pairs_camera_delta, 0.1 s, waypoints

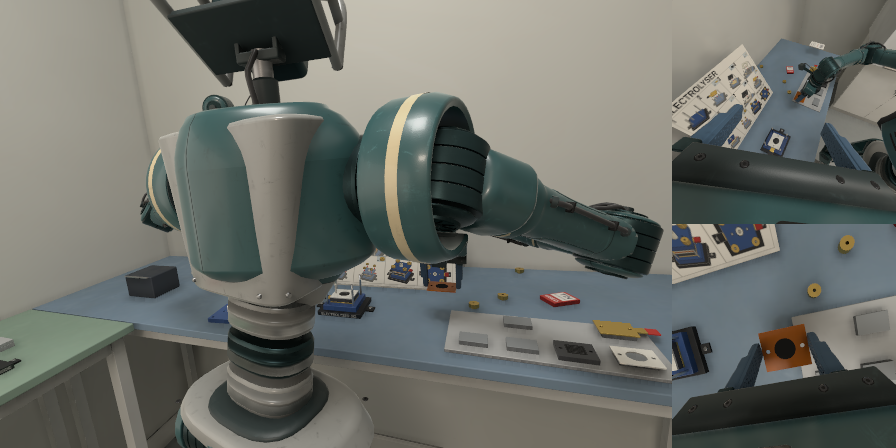R 252 137 818, 19 84 50, 93 1 -37, 63. L -101 -176 850, 87 48 10, -7 33 -94, 110. Base. Camera 419, -8 -98 -20

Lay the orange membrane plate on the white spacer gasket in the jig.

R: position x=-28 y=-7 z=+13 rotation rx=+0.1 ry=+0.9 rz=+0.1 grip=-5 | L: position x=+0 y=+0 z=+0 | base forward=-1 left=+0 turn_left=+0.0
